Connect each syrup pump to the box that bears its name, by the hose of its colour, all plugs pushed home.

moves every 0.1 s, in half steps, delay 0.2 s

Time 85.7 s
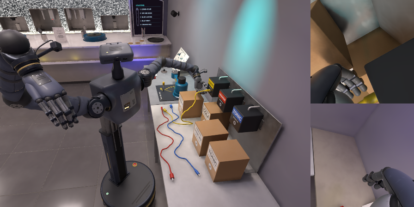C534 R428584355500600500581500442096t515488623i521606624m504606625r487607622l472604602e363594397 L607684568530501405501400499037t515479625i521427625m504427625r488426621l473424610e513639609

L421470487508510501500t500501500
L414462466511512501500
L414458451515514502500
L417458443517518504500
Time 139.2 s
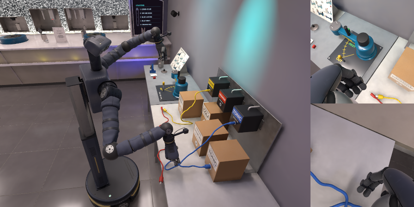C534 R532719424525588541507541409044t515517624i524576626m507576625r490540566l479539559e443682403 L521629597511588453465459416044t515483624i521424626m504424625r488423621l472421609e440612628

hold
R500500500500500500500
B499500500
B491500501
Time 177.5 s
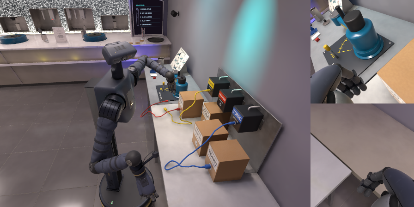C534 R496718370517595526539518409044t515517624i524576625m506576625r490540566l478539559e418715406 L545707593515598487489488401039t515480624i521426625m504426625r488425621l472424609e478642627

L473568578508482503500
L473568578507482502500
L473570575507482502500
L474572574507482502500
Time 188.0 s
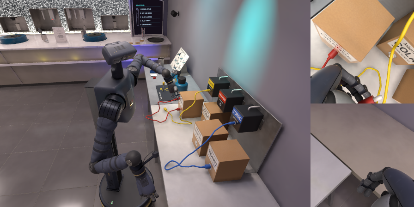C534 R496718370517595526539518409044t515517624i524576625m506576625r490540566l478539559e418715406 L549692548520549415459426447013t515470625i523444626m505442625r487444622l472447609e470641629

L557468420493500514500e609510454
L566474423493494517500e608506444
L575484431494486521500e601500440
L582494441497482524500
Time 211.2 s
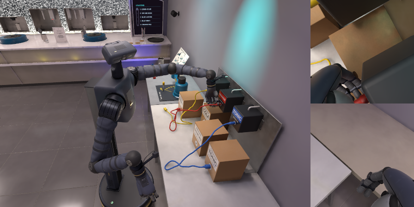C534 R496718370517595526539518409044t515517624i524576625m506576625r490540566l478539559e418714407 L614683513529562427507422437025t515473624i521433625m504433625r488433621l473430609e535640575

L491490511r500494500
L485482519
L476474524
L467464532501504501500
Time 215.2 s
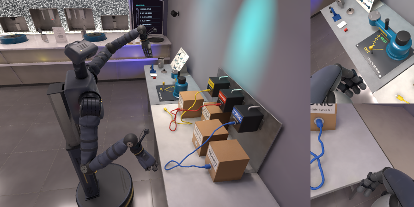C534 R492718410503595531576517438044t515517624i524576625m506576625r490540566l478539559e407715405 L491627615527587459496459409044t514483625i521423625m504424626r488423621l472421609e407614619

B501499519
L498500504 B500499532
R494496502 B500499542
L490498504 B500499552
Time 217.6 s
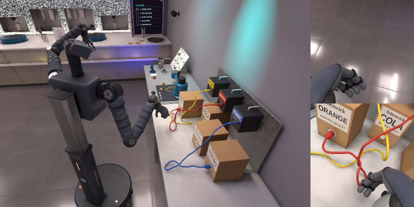C534 R512718522479595523597518516044t515517624i524576625m506576625r490540566l478539559e459715455 L358628658548587493566459437044t514483625i521423625m504424626r488423621l472421609e299614597

L497498500
hold
hold
R493504522499494499500t500499500i500502500m500501500 B500500500
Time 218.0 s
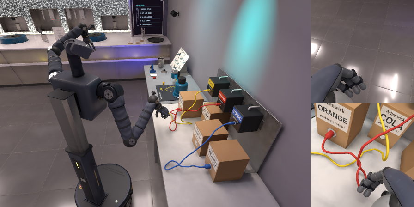C534 R512718522479595523597518516044t515517624i524576625m506576625r490540566l478539559e459715455 L359628658548587493566459437044t514483625i521423625m504424626r488423621l472421609e300613597

R484508549499486496500
R481510575500478494500i500501500
R483512592502474493500
R490516600501472492500
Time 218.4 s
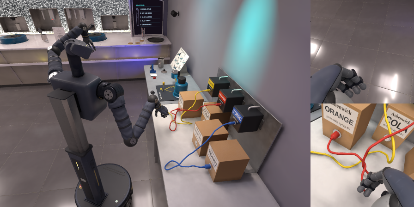C534 R511719527479596521597516521046t515517624i524578625m506577625r490540566l478539559e460715456 L359628658548587493566459437044t514483625i521423625m504424626r488423621l472421609e300613597

R497516602501470492500
R507518601502470493500
R517518600502472493500
R525520598503474492500
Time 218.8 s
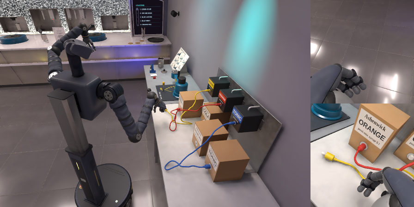C534 R508722548481597517591511540046t515516624i524578625m506577625r490540566l478539559e467716467 L359628658548587493566459437044t514483625i521423625m504424626r488423621l472421609e300613597

R535522594505474493500
R544526589505474493500
R550530584505476493500
R555538577503480495500
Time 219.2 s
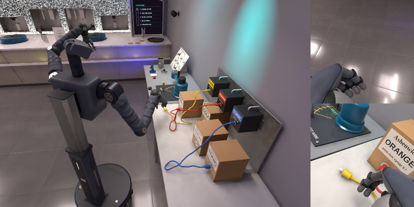C534 R513727569482597514581506558046t515516624i524578625m506577625r490540566l478539559e475714480 L359628658548587493566459437044t514483625i521423625m504424626r488423621l472421609e300613597

R555544569504482496500
R545546551504486496500
R533546532503492497500
R519540515
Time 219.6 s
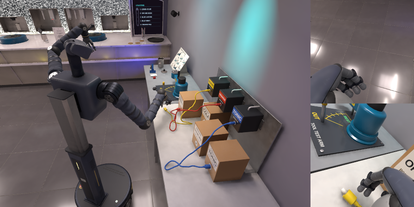C534 R524735586483598513570502571046t515516624i524578625m506577625r490540566l478539559e482709492 L359628658548587493566459437044t514483625i521423625m504424626r488423621l472421609e300613597

R508532506
R503518500501500499500
R500506500
R500500500
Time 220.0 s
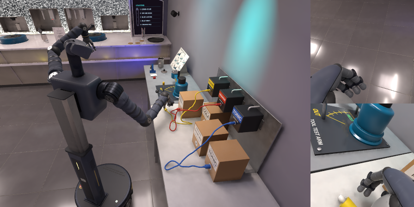C534 R529744591484598513568501574046t515516624i524578625m506577625r490540566l478539559e482708497 L359628658548587493566459437044t514483625i521423625m504424626r488423621l472421609e300613597

R500500500
Rt500504500i500496500m500496500
R500502500507502505500t500505500i500495500
R497504500512504511500i500495500m500496500
R497508500515506516500t500504500i500496500m500496500
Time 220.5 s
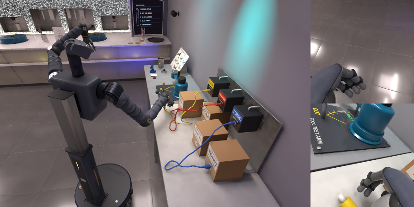C534 R529744591484598514568500574045t515517624i524577625m506577625r490540566l478539559e482708497 L359628658548587493566459437044t514483625i521423625m504424626r488423621l472421609e300613597

R497512500519508518500i500498500m500498500
R497520500519508518500t501511498i499494499m500495499r500500498l501501498
R497526500516506515500t500501500i500498500m500499500r500500501l501500500
R499524501511504509500t500508499i500495499m500496499r500500499l501501499
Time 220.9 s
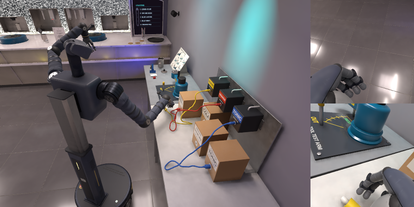C534 R528746591475593525571500571034t515522624i524571625m506572625r490540566l478539559e480710495 L359628658548587493566459437044t514483625i521423625m504424626r488423621l472421609e300613597

R497522500507502505500t499495501i501503501m500501501r500500501l500500501
R499516499
R500510500
Ri500501500m500501500
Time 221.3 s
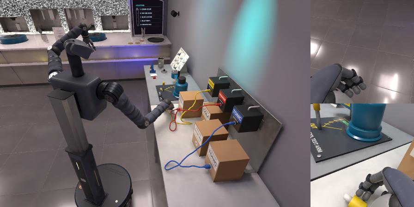C534 R528751592468588534573500569025t516528623i524567625m506568624r490540565l479539559e478712494 L359628658548587493566459437044t514483625i521423625m504424626r488423621l472421609e300613597

R500502500
Rt500504500i500494500m500496500
Rt500505500m500495500
Ri500494500
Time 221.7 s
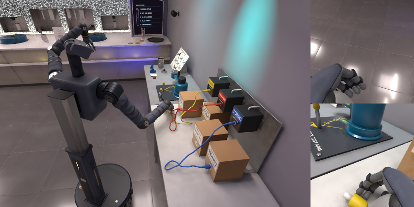C534 R528752592468588534573499568033t515523624i524571626m506570625r490540566l479539559e477712494 L359628658548587493566459437044t514483625i521423625m504424626r488423621l472421609e300613597

Rt500501500i500496499m500495500
Rt500499500i499498499m500495500
Rm500495500
Rm500495500
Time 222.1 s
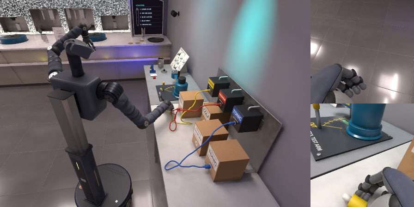C534 R528752592468588534573499568025t515525624i524565626m506564625r490540566l479539559e477712494 L359628658548587493566459437044t514483625i521423625m504424626r488423621l472421609e300613597

Rt500502500m500499500
Rt501513497i500495499m500496498r500500499l500500499
Rt502524493i499490497m500492495r500500497l500500497
Rt503530490i498487496m499487494l501500497
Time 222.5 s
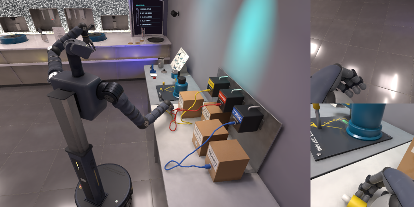C534 R528752592468588534573499568024t515524625i523565625m506561626r490540566l479539559e477712494 L359628658548587493566459437044t514483625i521423625m504424626r488423621l472421609e300613597

Rt502520494i499490497m499490496r500500497
Rt502518495i499491497m499491496r500500497l501501498
Rl501501498
Rr500500497l500500498
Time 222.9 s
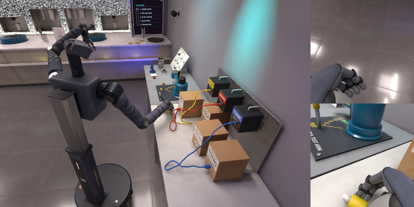C534 R528752592468588534573499568020t515528624i524564625m506562625r490540562l479539556e477712494 L359628658548587493566459437044t514483625i521423625m504424626r488423621l472421609e300613597

Rt501514496i499493498m500493497l500500499
Rt500505499i500498499m500498499r500500501
Rt500504500i499500500m500499500r500500506l500499505
Rt501512497i499496499m500496498r500500504l500499504
Rt502520495i499492498m500492497r499501500l500500501
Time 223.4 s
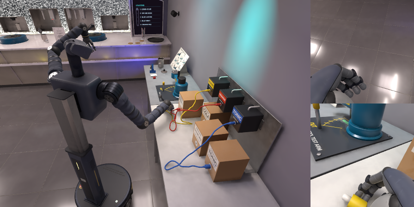C534 R528752592468588534573499568021t515527624i524564625m506562625r490540560l479540554e477712494 L359628658548587493566459437044t514483625i521423625m504424626r488423621l472421609e300613597

Rt502522493i499490497m499490496r500500497l501501497
Rm499490496r500500497
Rr500500497l501501498
Rt502520494l500500498
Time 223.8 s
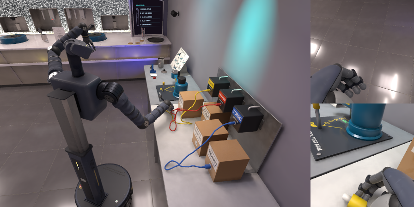C534 R528752592468588534573499568021t515528624i524565625m507562625r490541562l479539556e477712494 L359628658548587493566459437044t514483625i521423625m504424626r488423621l472421609e300613597

Rr500500497l500500498
hold
Rt501515496i499493498m500492497
Rt500505499i500498499m500497499r500500501
Rt500499500i500501500m500501500l500500501
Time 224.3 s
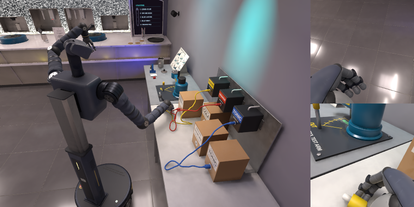C534 R528752592468588534573499568020t515528624i524565625m506562625r490540558l479540553e477712494 L359628658548587493566459437044t514483625i521423625m504424626r488423621l472421609e300613597

Rt500498500i500502500m500502500
Rt500497500i500504500m500504500
hold
Rm500503500
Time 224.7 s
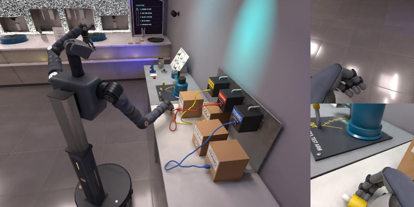C534 R528752592468588534573499568025t515525624i524566625m506564625r490540559l479540554e477712494 L359628658548587493566459437044t514483625i521423625m504424626r488423621l472421609e300613597

Ri500499500
Rt500506500i500497500m500497500r500500507l500499506
Rm500496500
Rt500506500i500497500m500495500
Rt500501499i500501500m501500500
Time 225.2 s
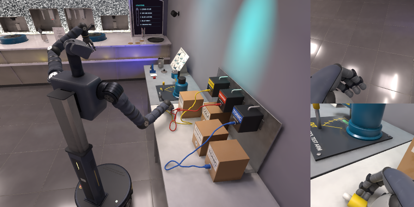C534 R528752592468588534573499568028t515525625i524568625m506566625r491540561l479539555e477712494 L359628658548587493566459437044t514483625i521423625m504424626r488423621l472421609e300613597

Rt501512497i499496499m500496498r500500499l501500499
Rt502522493i499491498m499491496r500500497l501500497
Rt503529489i498486496m499487494
Rt502520494i499490498m499490496r500500497l501500497
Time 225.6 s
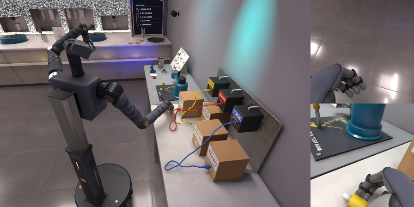C534 R528752592468588534573499568023t515528624i524567625m507564625r490540566l479539559e477712494 L359628658548587493566459437044t514483625i521423625m504424626r488423621l472421609e300613597

Rt502518494i499491497r500500497l501500497
hold
Rr499500497l500500498
Rt502520494r499500497l500500498
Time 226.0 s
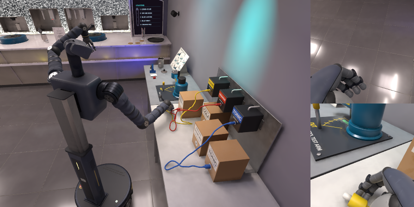C534 R528752592468588534573499568021t515530624i524566625m506564625r491540562l480539556e477712494 L359628658548587493566459437044t514483625i521423625m504424626r488423621l472421609e300613597

Rt502521493i499490497m500489495
Rr500501498l500501498
Rr500501498
hold
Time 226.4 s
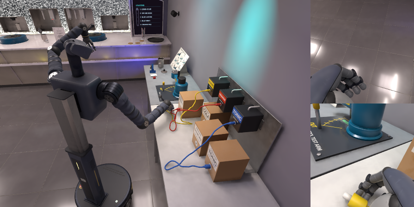C534 R528752592468588534573499568021t515530624i524566625m506564625r490540559l479539553e477712494 L359628658548587493566459437044t514483625i521423625m504424626r488423621l472421609e300613597

hold
R496494498t503523492i498489497m499488495r500501499l500501499
R489490496
R479488492499502501500r500502499
R469486490497504503500l500501500
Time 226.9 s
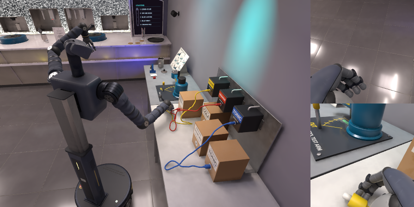C534 R527752592468588534573499568020t515530624i524566625m507564625r490541557l479540552e477712494 L359628658548587493566459437044t514483625i521423625m504424626r488423621l472421609e300613597

R459484480493508501500
R447482470489512499500
R435482454482518497500t503525491i498488497m499487495
R429480438476526497500t504529489i498486496m499485494
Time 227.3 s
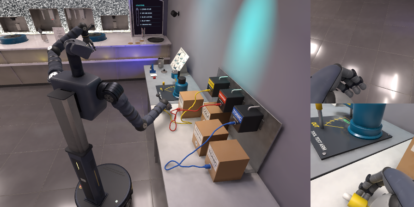C534 R521749589469589533575502566020t515530624i524566625m506564625r490542556l478542551e474714490 L359628658548587493566459437044t514483625i521423625m504424626r488423621l472421609e300613597

R434482425476536497500t504532487i498484495m499484493
R444486419480542499500t505533485m499483492
R457490415484544500500i498484494
R467494412489546499500e449508454
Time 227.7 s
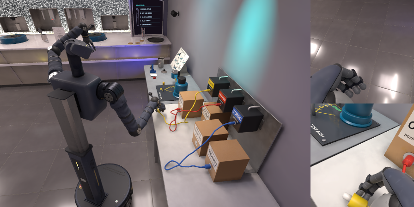C534 R507745576477594525587508549020t514530624i523566625m506564625r490543556l478542551e462720482 L359628658548587493566459437044t514483625i521423625m504424626r488423621l472421609e300613597

R477496411493548501500e467500441
R484496410496548501500e483492435
R494496409497548500500e475494442
R499498408500546500500e472490442
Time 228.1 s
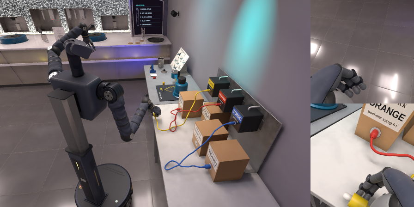C534 R500743557486596525598511515019t514531624i523566625m505564625r490543556l478542551e451721471 L359628658548587493566459437044t514483625i521423625m504424626r488423621l472421609e300613597

R503500407503546500500e474486440
R507500403503548500500e483482438
R513498400501548501500t504529488i499485495m500484492e484480442
R520498399501546501500t504526490i499486496m500485493r499501499e476480449
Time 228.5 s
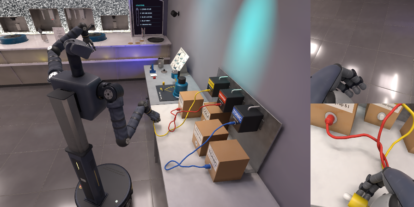C534 R500743537495596529597511481019t514531624i523566625m505564625r490543556l478542551e445719458 L359628658548587493566459437044t514483625i521423625m504424626r488423621l472421609e300613597

R523500399504544502500t504527489e484474445
R524500401504544502500t505531487i498484495m499483492e482476449
R530500401504542502500t505533486m499482491e487472452
R534500403505540503500e491472454
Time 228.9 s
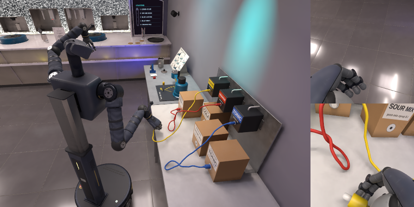C534 R505742515505595532585513449020t514530624i524566625m506564625r490543556l478542551e441714445 L359628658548587493566459437044t514483625i521423625m504424626r488423621l472421609e300613597

R537500403508538503500e488478465
R538500405508538503500e489478470
R541500405508536503500e501472465
R547500408510534505500e505478472
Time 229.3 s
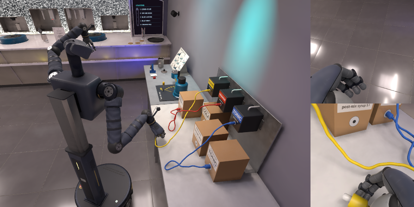C534 R512742494513593534565518427019t514531624i524565625m506564625r489543556l478542551e438708436 L359628658548587493566459437044t514483625i521423625m504424626r488423621l472421609e300614597

R551500410511534504500t505526490i498487496m500486493e505492490
R555500414512534505500t505522492i498489496m500487494e511498501
R566500423515534505500e531504508
R577498440518532505500t504525491i498488496e552506513
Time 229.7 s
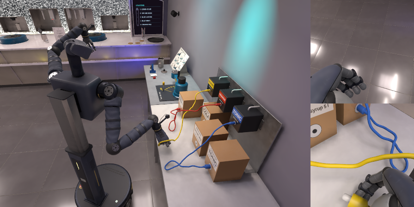C534 R523742474519591537543526414020t514530624i524565625m506564625r489543556l478542551e438704430 L359628658548587493566459437044t514483625i521423625m504424626r488423621l472421609e300614597

R587498471521526508500e575508524
R592498504522520510500t504529489i498486496m499486494e590506535
R578498525516512510500t505532487i498485495m499484493e583502533
R559498531510504505500t505534486i498484495
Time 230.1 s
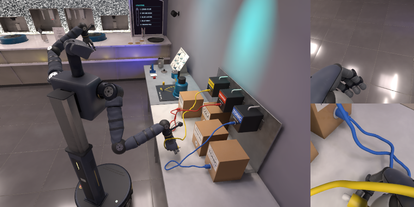C534 R539742462523586545521540411020t515530624i524565625m507563624r489543556l478542551e449705433 L359628658548587493566459437044t514483625i521423625m504424626r488423621l472421609e300613597

R541498522505500503500
R529498515m498483492
R514500507
hold
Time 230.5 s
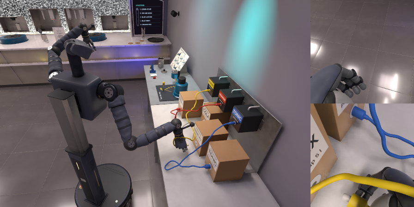C534 R553742468521583551514549414020t515530624i524565625m507564625r489543556l478542551e464705440 L359628658548588493566459437044t514483625i521423625m504424626r488423621l472421609e300613597

hold
R500498500
hold
hold
